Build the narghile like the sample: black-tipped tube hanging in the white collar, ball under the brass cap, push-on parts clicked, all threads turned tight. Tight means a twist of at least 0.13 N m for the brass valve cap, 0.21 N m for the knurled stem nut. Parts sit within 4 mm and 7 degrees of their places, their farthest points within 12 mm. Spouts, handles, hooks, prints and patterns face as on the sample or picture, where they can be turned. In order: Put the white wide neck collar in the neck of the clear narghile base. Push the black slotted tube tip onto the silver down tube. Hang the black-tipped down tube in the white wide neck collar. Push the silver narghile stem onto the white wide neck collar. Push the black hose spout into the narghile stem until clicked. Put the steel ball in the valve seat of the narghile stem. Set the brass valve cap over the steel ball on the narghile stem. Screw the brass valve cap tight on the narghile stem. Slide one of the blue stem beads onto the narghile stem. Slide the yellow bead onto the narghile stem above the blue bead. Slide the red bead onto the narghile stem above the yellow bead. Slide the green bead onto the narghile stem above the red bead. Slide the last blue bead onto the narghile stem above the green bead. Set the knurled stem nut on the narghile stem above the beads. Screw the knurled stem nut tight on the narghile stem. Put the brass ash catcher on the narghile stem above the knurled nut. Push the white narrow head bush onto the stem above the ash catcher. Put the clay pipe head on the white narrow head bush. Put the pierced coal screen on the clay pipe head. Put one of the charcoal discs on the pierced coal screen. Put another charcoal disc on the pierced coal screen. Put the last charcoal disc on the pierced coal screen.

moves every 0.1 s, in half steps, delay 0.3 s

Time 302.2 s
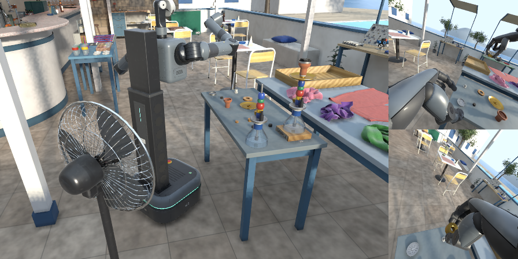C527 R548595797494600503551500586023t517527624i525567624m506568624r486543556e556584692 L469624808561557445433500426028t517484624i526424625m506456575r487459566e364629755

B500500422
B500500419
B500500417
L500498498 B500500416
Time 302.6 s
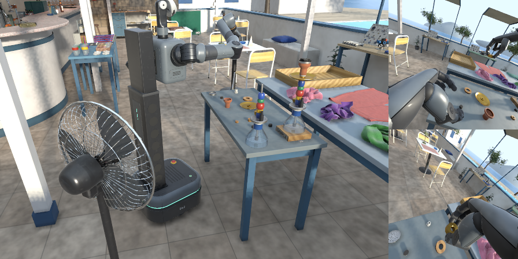C527 R573595771495600505568500573023t517527624i525567624m506568624r486543556e558585667 L497624799548557433419500442028t517484624i526424625m506456575r487459566e384629769

B500500416
B500500415
B500500415
B500500415
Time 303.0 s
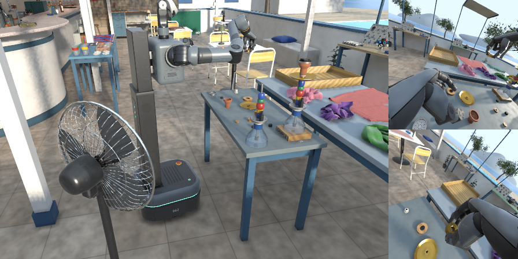C527 R594595735496600506584500554023t517527624i525567624m506568624r486543556e554585638 L528624781530557424407500464028t517484624i526424625m506456575r487459566e410629780

L500500498 B500500416
B500500418
B500500420
B500500422
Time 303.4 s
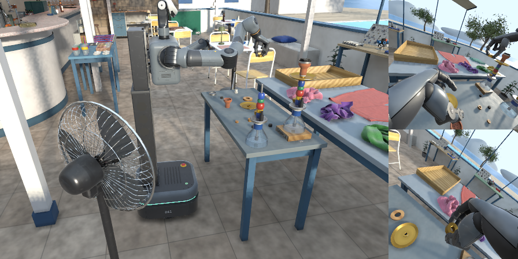C527 R606595694498600507595500531023t517527624i525567624m506568624r486543556e542585610 L553624755509557419401500489028t517484624i526424625m506456575r487459566e439629785

B500500425
B500500429
B500500433
L498500502 B500500437
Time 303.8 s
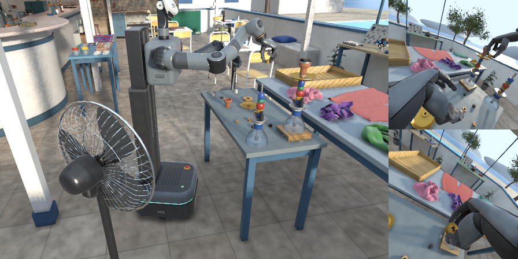C527 R607595658499600507600500510023t517527624i525567624m506568624r486543556e524585587 L569624729492557418401500510028t517484624i526424625m506456575r487459566e467629782

B500500441
B500500446
B500500451
R500498502 L500498502 B500500457
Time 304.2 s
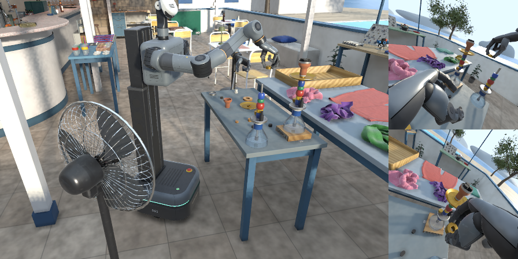C527 R600595620501600507599500486023t517527624i525567624m506568624r486543556e506585572 L579624697473557423406500534028t517484624i526424625m506456575r487459566e490629774

B500500463
L500500502 B500500469
R500500502 B500500474
R500500502 B500500480
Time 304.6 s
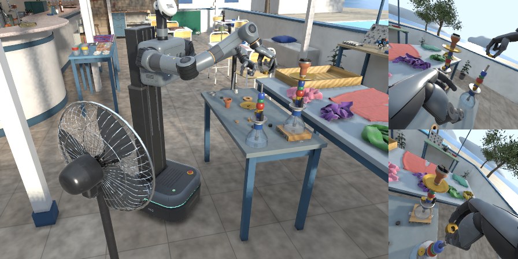C527 R590595596502600507596500471023t517527624i525567624m506568624r486543556e490584563 L582624676461557428412500548028t517484624i526424625m506456575r487459566e505629765

L500500502 B500500487
R500500502 B500500494
hold
hold
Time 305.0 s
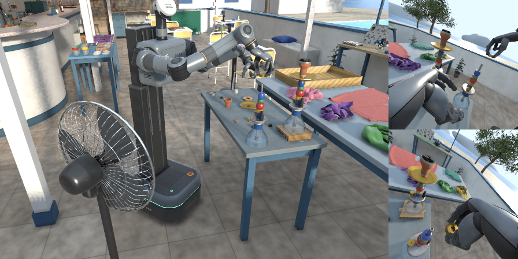C527 R584595584503600506593500463023t517527624i525567624m506568624r486543556e481584560 L582624664455557431416500555028t517484624i526424625m506456575r487459566e513629760

hold
R500498500
hold
hold
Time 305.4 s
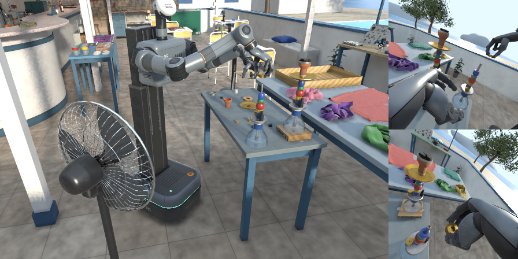C527 R583595583503600506593500462023t517527624i525567624m506568624r486543556e480585560 L582624663455557432417500556028t517484624i526424625m506456575r487459566e514629759

hold
Lt500501500i500497500m500500501
Lt499513501i502483499m500497512r500500506
Lt499532497i503467494m500473534r500491529
Lt500544488i504458487m500435537r497453547
Lt501540482i504464484m500420520r494425537
Lt501525484i503476486m500440502r493424512
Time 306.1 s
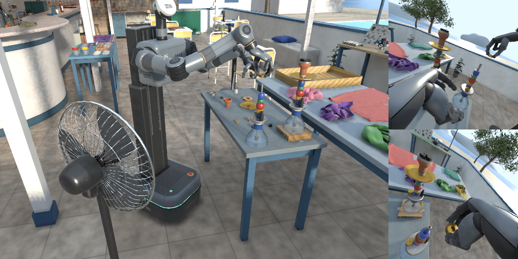C527 R583595583503600506593500462023t517527624i525567624m506568624r486543556e480584560 L582624663455557432417500555032t517487624i527420625m506456578r487459567e514629759

hold
Lm500488494
Lm500494497r499489494
R502502502500498500500 L502506494498500502500t500495504i499506505m500503504r500501504
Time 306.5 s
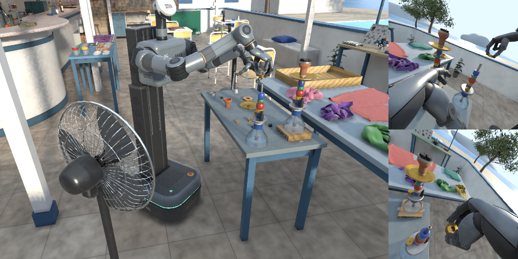C527 R583595583503600506593500462023t517527624i525567624m506568624r486543556e480584560 L582624663455557432417500555096t517533610i531375610m506381613r482394615e514629759

R504506504500492500500 L509516484496500504500t500491509i499512510m500511510r501507508
R510514506500484500500 L517530469492498506500t500488510i499512510r501511509
R514524507500476500500 L526544451488496511500t500489507i499512509m500511508r501506504
R515528511500472500500 L529554435487496513500t500496502i499506504m500506504r501506504
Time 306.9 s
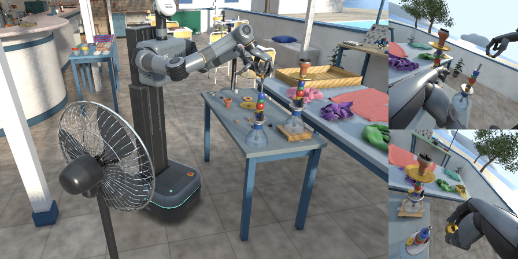C527 R583595583503600506593500463023t517527624i525567624m506568624r486543556e480584560 L582625663454557431417500556096t517536607i532371607m506370609r480372606e514629759

R515524511502474500500 L531558427485496515500i500504502
R510518510502478498500 L529560423483494515500m500502501
R504512510500486498500 L527560423483494515500
R500506506500492500500 L524562421485494515500t500499499
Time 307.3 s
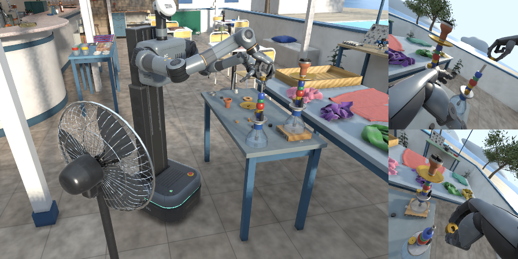C527 R586600585501600506598500478023t517527624i525567624m506568624r486543556e481587560 L587633652451548427416498554096t517524617i530385619m506384620r481383615e518634752

L522562421485494515500t500498500
L520564421483494515500t500496501
L518564421483494515500t500498501i500502501m500501500
L513558425487494515500i500500501m500499500
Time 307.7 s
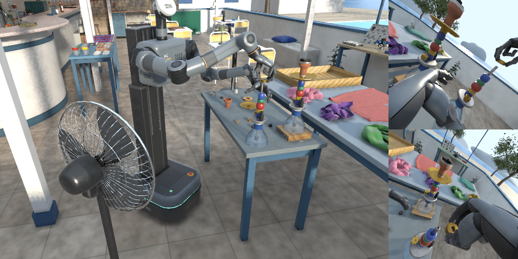C527 R587603587501600507600500490023t517527624i525567624m506568624r486543556e481588561 L593646635449532420415494553096t517524617i530386619m506386621r481386617e523642738

L507548436489496513500
R498498502 L500534450490496508500m500499500
L494520466494496506500
L495510480496498504500
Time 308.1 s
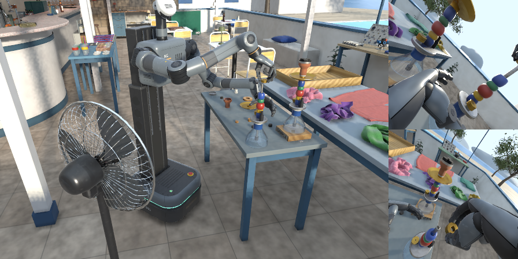C527 R587603587501600507600500490023t517527624i525567624m506568624r486543556e481588561 L596659617448516416414491551096t517520618i530387619m506386621r481386617e525647721

hold
hold
hold
hold
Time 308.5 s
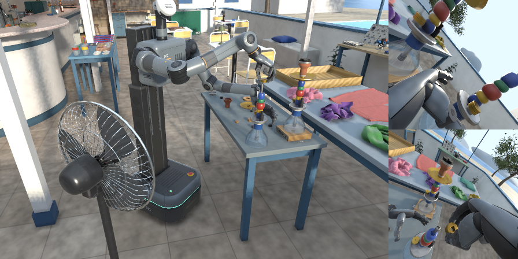C527 R587603587501600507600500490023t517527624i525567624m506568624r486543556e481588561 L596664609449509414414489550096t517520618i530386620m506385621r481386617e525649713

hold
L491500488t500497502i500504502m500502501r500504502
L481502475t500492503i499509503m500503501
L474502465t500498501i500504501r500503501
Rt503519494i499491498m500490496 L474502461t500495501i500504501r500501501
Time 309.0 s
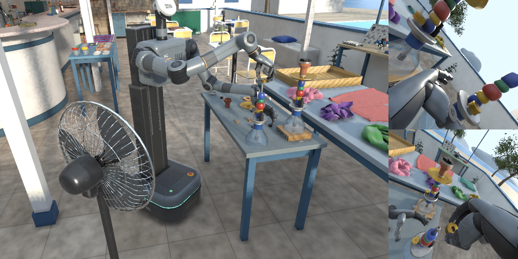C527 R587603587501600507600500490023t517527624i525567624m506568624r486543556e481588561 L596664609449509414414489550096t517520618i530386620m506385621r481386617e525649713

L474504459t500486503i500507502m500504501
L476504463t500501500i500498500m500501501r500501501
L481502469t500501501i500500501m500504503r501506502
L487500477t500503501i500502502m500505503r501508501
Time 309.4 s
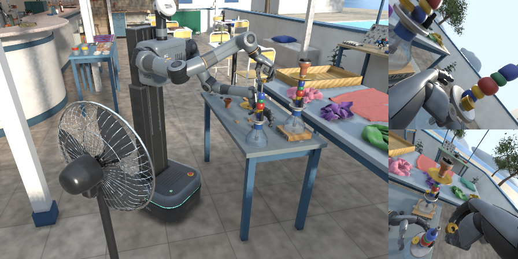C527 R587603587501600507600500490023t517528624i525567624m506568624r486543556e481588561 L590664601449508414414489550096t517515620i529393622m506388622r482389619e523650711

L493500488t500493502i499510502m500511502r501512501
Lt500490502i500504501m500512500r501512500
Lt500491502i500498500m500511500r500505500
Lt500486504i500504501m500499500r500499500
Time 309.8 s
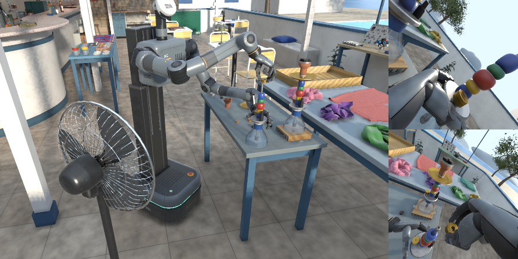C527 R587603587501600507600500490023t517528623i525567625m506568624r486543556e481588561 L587665595449508414414489550096t517513622i529393623m506393625r482396621e522651708

Lt501470506i499515504m500501501
L502502498t501458504i498527506m500505501
L500510500502498500500t501458501i498529505m500509500
L498518502t501461499i497533505m500509500r500502500
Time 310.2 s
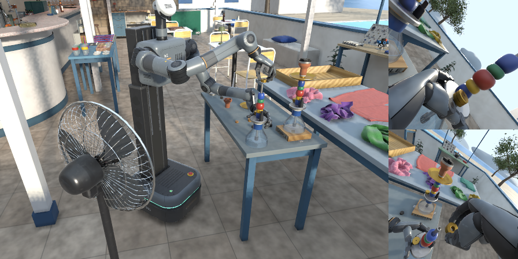C527 R587603587501600507600500490023t517528623i525567625m506568624r486543556e481588561 L586665595449508414414489550094t517509622i529394623m506402625r483402621e522651708

Rt501519494 L498526502504500500500
L498530502504502502500m500502500
L498530502t500459498i498528505
hold
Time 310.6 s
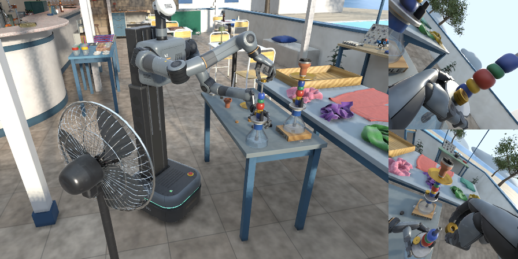C527 R587603587501600507600500490023t517528623i525567625m506568624r486543556e481588561 L587665595450509414414489549081t518500625i529395624m506411625r483402621e522651708

L498514498
L498508496502502502500
L498508496
hold
